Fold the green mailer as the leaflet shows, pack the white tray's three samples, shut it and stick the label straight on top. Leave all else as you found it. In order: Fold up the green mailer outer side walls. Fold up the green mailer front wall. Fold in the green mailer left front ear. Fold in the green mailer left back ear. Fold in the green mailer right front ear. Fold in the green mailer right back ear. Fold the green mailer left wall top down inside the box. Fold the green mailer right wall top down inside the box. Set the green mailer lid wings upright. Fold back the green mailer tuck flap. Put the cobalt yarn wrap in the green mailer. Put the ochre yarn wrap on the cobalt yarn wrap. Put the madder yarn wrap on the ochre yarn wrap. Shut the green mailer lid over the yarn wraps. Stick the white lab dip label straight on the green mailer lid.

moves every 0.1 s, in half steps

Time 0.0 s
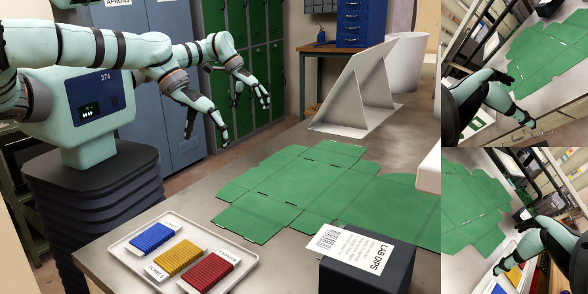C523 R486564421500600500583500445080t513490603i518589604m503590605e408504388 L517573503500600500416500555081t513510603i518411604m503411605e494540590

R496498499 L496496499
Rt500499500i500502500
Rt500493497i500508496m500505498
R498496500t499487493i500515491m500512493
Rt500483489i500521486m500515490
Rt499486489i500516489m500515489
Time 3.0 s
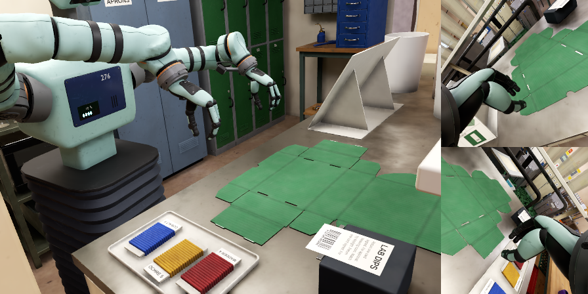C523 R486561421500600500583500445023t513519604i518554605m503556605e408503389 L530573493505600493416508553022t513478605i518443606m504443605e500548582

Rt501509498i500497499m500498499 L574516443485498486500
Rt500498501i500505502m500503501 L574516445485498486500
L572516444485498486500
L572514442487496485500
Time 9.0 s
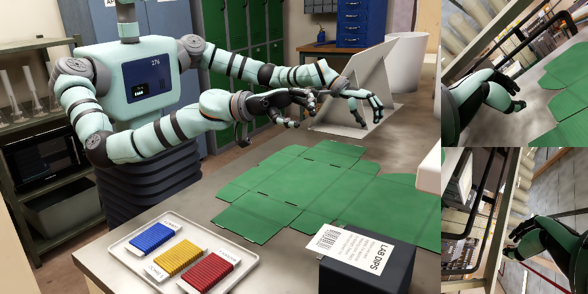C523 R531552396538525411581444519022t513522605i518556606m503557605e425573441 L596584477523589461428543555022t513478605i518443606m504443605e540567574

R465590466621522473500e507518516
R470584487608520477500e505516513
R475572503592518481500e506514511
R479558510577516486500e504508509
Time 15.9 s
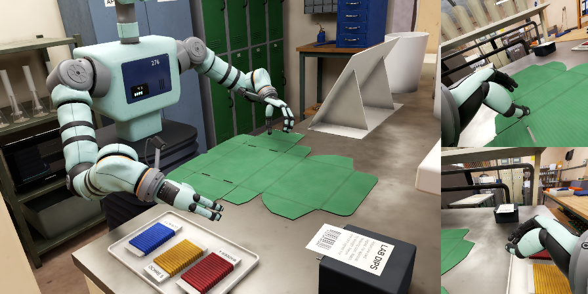C523 R489590392570561536550494413001t514535602i517548604m503550604e404596450 L534591493487584447433531567049t513492605i518429606m503430605e527588603

R490498416526506477500t500504499i500496499m500498499 L441500469488512508500t500507500i500494500m500493500
R491500422523506480500t499493503i501503502m500500501 L443498469486512507500t500503500i500497500m500497500
R495500456513504488500t500503499i500498499m500499500 L443498471486510507500t500507500i500493500m500493500
R499498487505502497500t501513495i499492497m500495499 L443498471486510507500t500504500i500496500m500496500
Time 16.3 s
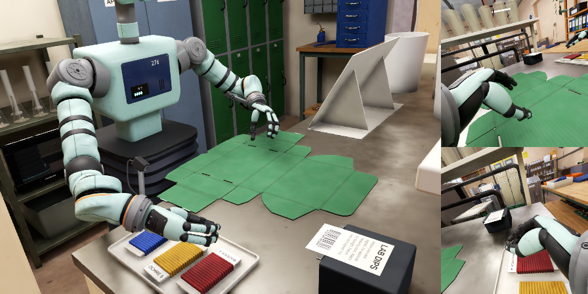C523 R488590378578546542547500412002t513534603i518547604m503549605e407588443 L521592486478578441436534569061t513497605i518424606m503424605e523594597

Rt500497501i500501501m500500501 L443498471486510507500t500507500i500493500m500493500
L443500471486510507500i500496500m500496500
Rm500503501 L443500469487510505500t500506500i500494500m500494500
Ri500501500 L447500472489510506500
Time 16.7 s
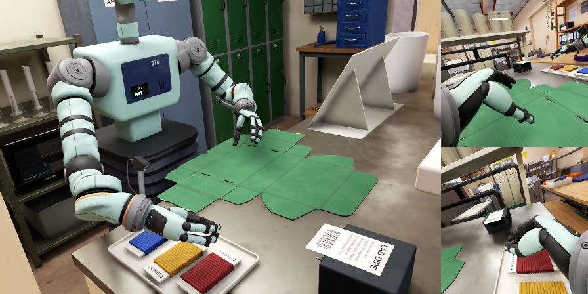C523 R487589378578547542547500412006t513530604i518549606m503549605e407588443 L508592479470570436440538570075t513504605i518416606m503418606e516600591

L467498484493506505500
hold
L500498502
hold
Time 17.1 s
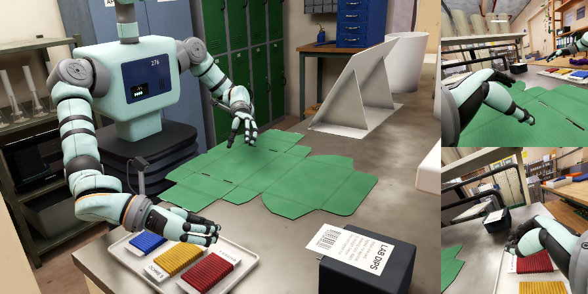C523 R488590378578547542547500412007t513529604i518549605m503549605e407588443 L505592477467569435440539570077t513505605i518415606m503416605e514602590

hold
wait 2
R499496504 L501498504
hold
hold
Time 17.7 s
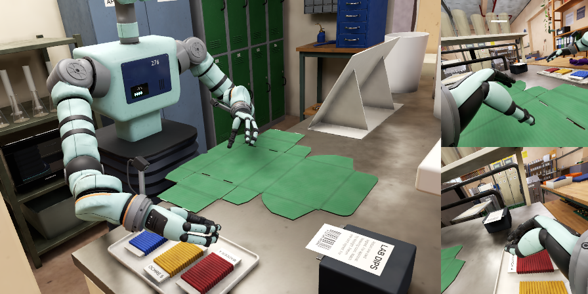C523 R488590379578547542547500412007t513529604i518549605m503549605e407588443 L506592478467569435440539570077t513505605i518415606m503416605e514602590

hold
B497503505
B489509519
B480517536
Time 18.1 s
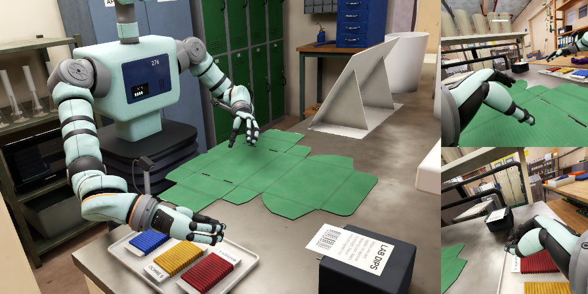C523 R492591382577547544549501413007t513529604i518549605m503549605e409588446 L507592481469569435439538569077t513505605i518415606m503416605e513602595

B474522547
B474522547
B480517536
B490509519
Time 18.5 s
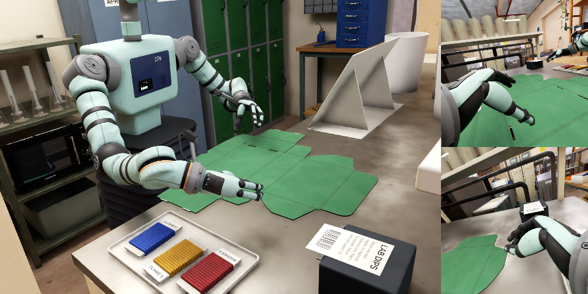C523 R511588410571547553560499420007t513529604i518549605m503549605e421588459 L513591511478568430430539560077t513505605i518415606m503416605e505602620

hold
hold
hold
hold
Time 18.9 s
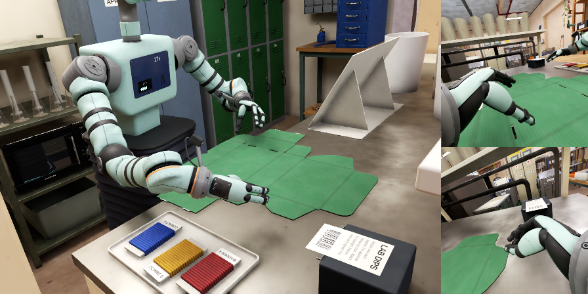C523 R513591408570547554561501421007t513529604i518549605m503549605e423588459 L514592508479569431430538560077t513505605i518415606m503416605e504602622

hold
R498492510
hold
hold
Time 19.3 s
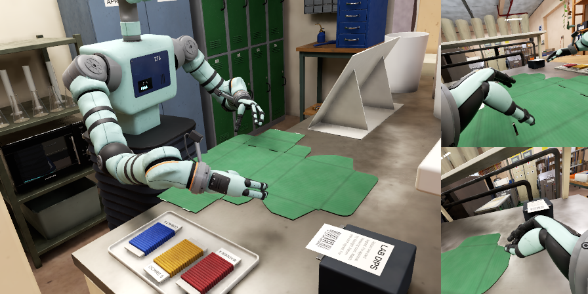C523 R512589410570547554561500421007t513529604i518549605m503549605e422588459 L514592510479568430430539560077t513505605i518415606m503416605e504602622

hold
hold
R497502503e487502487 L497504503e489516494
R499516504e471510473 L499516504e480538487
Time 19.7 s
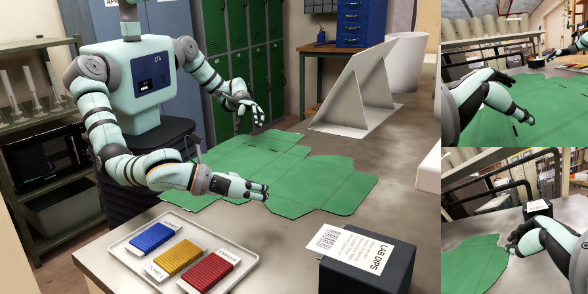C523 R512590409570547554561500421007t513529604i518549605m503549605e421588458 L514593510479569430430539560077t513505605i518415606m503416605e503603622

R500522502e468516468 L500522502e481546486
R498512500e472506471 L498514500e483536486
R498498502e480494481 Le488516491
L497494503
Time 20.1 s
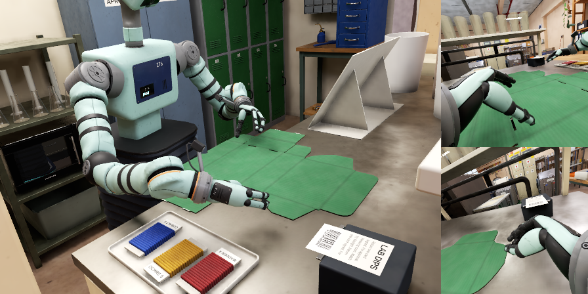C523 R513594409570547554561500421007t513529604i518549605m503549605e414590453 L514596509479569431430538560077t513505605i518415606m503416605e499611619

hold
hold
hold
R506522501 L500514502
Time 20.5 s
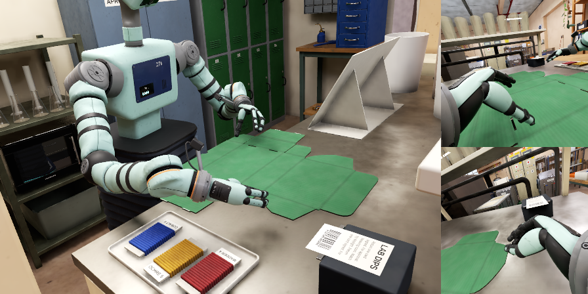C523 R512594409570547554561500421007t513529604i518549605m503549605e414590453 L514596510479569430430539560077t513505605i518415606m503416605e499611619

R512546503 L498528502
R515552505500498500500 L495532503
R513548507 L495532503
R507530506 L497530503
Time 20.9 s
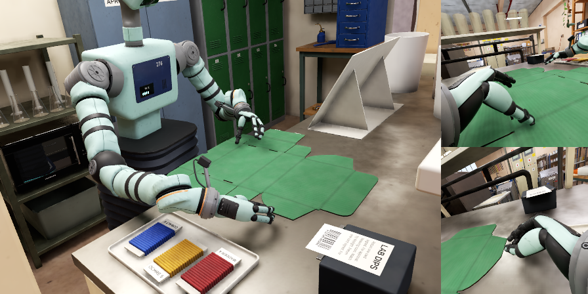C523 R515605410569547555562500421007t513529604i518549605m503549605e418591455 L513603510479569430430539560077t513505605i518415606m503416605e495612622

L497524503
L498524502
L498522502
L500514502
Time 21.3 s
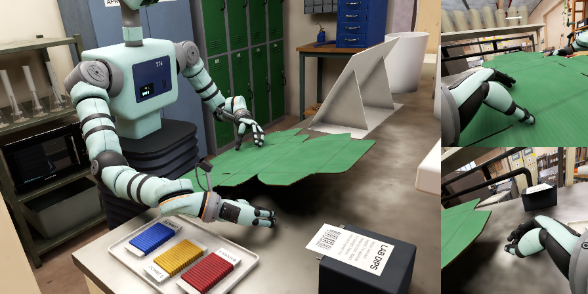C523 R516606410570547555562500421007t513529604i518549605m503549605e419592456 L513609510479568430430539560077t514505605i518415606m504416605e493613623

R505496507 Li500498500
R530498531 Lt498495501i500502500m499503500
R555498557 Lt498489501i499506501m499505500
R561496569 Lt498485502i499507502m499507501
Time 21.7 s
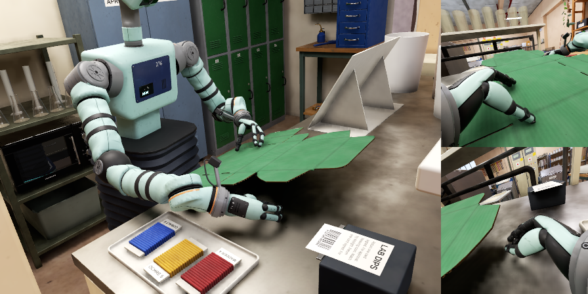C523 R522606416569547555562500421007t513529604i518549605m503549605e422593458 L513609510479568430430539560074t515503605i518420607m505415605e493613623

R557496568
R553496567 Lt498491501m499506501
R548496562 L498502498502498502500t497496500i500499499
R529490537 L501502496510498512500t497498500i500498500m499504500
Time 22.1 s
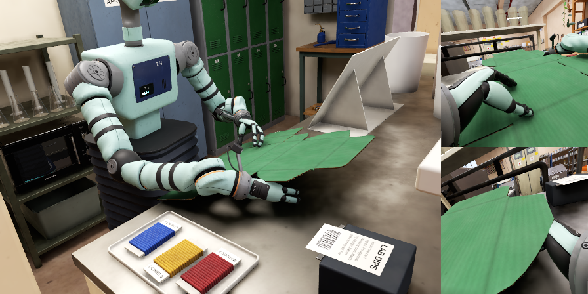C523 R534606430569547555562500421007t513529604i518549605m503549605e427595463 L513609510479568430429538559061t516494607i517423607m505418605e493613623

R510484512500500498500 L503500497520500523500t497501499i500497499
R500482500504496493500 L502500498525500528500t498503499i500496499m498501500
R497482495509492488500 L502500498524500530500t498505499i500496499m497501501
R496484491513488487500 L503502497526502530500t498507499i500496499m496501501
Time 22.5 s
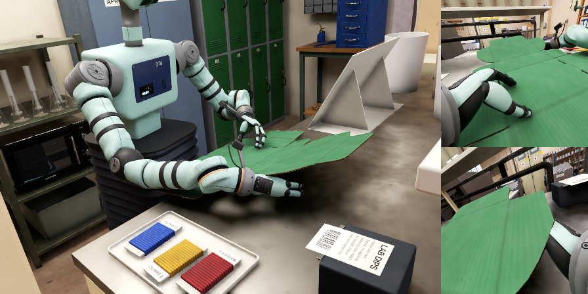C523 R535603431569541559565500424007t513529604i518549605m503549605e429594463 L513608510466573440424516563063t514494606i517420606m508417604e499610618

R493480492513486487500 L502504498527502528500t499508499i500496499
R485450503511484488500 L500508500518500518500m496500502
R474418515506480493500 Lt500508499
R461404526495482503500 Lt501508499i500498500
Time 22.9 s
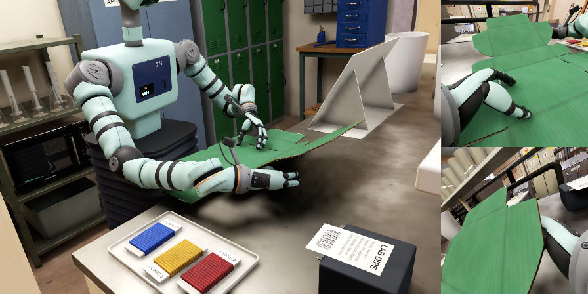C523 R532593432564530571574500433007t513529604i518549605m503549605e428591461 L513607510458574448423501564065t512495606i518417606m509418603e505607615

R451406534485486511500
R443416547478488518500 Lt502508499
R437430554475492521500 Li499499500
R444452549477498520500 Lt503508499
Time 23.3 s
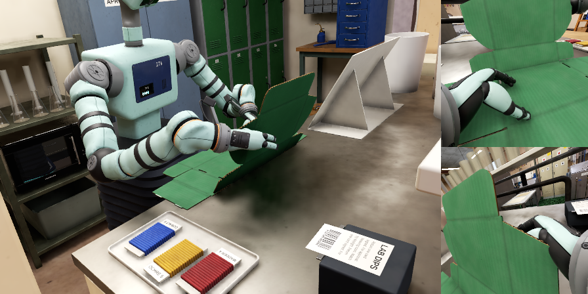C523 R520575442554547570579499439007t513530604i518549605m503549605e417588452 L513608510458574448424501564067t510496606i519416606m509419604e505607615

R452470541482500515500e464488480
R457476538485500511500
R456480540485500513500
R439484552480502518500
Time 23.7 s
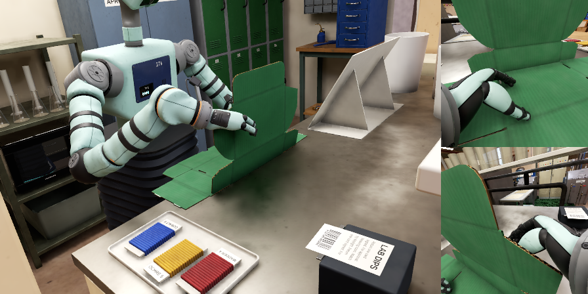C523 R509571450549561562579500438007t513530604i518549605m503549605e408585448 L513608510457574448424501565066t509497606i518416606m509419604e505607615

R422494567475504519500e444474477
R417510572477504520500e440482485
R419524570482502517500e441488491
R427540564489500512500e442506504
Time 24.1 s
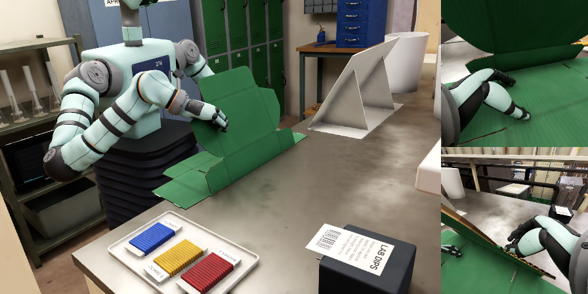C523 R492573464542576549576499435006t513530604i518549605m503549605e394581444 L513608510457574448424501565066t509497606i518416606m509419605e505607615

R442544549494498507500
R490506508
R540466466
R568454443507498497500t499498501e560480487
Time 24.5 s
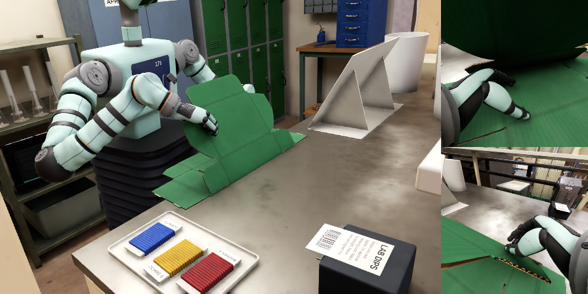C523 R489575467539579547577500436006t513530604i518549605m503549605e393580444 L513608510457574449424501565066t509496606i518416606m509419605e505607615

R576462433512496490500e563500502
R579478429518496485500e563514512
R581494428520498482500e564520518
R581514428520500482500e564526524 Lt501507499m495497501
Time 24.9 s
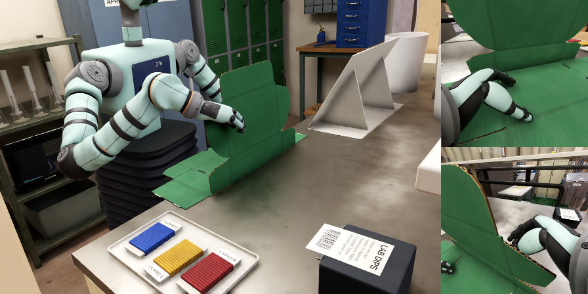C523 R506570451544568558579501439008t513529605i518549605m503549605e406581445 L513608510457574449424501564072t512502605i518416606m509418604e505607615

R575526428518502482500t500500499e561522528 L500508500t500504499i499500500m495497501
R545524424511502488500e541506517 Lm494497501
R509516422e518492502 Lm494496501
R481504430 Lm493495501
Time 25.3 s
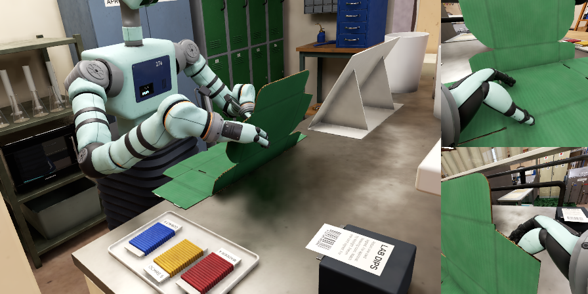C523 R516575435549559564579500439008t513529604i518549605m503549605e416582448 L513608510457574449424500564076t512506605i518416606m509418605e505607615

R464494441 Lm492495501
R458490448t500501500 Lm492494501
R461490453 Lm491494501
R478494471 Lm490494501
